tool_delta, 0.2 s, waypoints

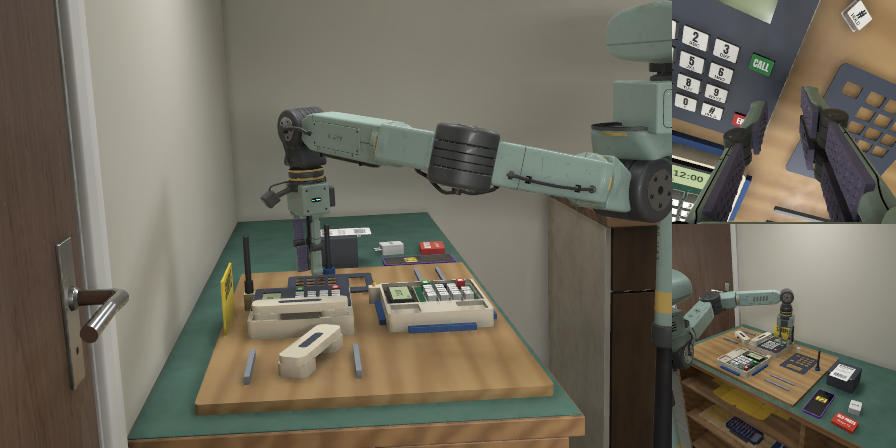R -60 346 1516, 2 100 1, -39 0 92, 28. Base. Camera 436, -1 18 98, 100 5 0

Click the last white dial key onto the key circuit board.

R568566513500502540500 B500500500
